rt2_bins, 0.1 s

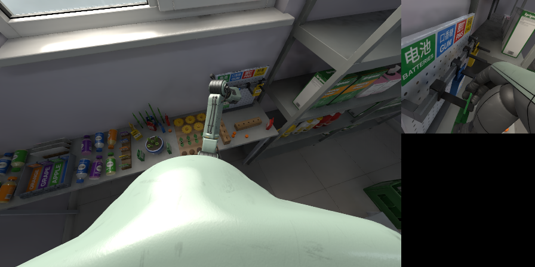R 678 -263 1049, 35 5 -94, 15 -99 0, 48, tips 20 21 149, 31 89 150, 8 88 150, -14 48 78. Base. Camera 96 -10 1679, 50 -7 -87, -14 -99 0

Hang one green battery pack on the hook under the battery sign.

0 128 128 128 128 128 128 152 128 127 128 128 128 128 128 128 128 128 128 128 128 128 128
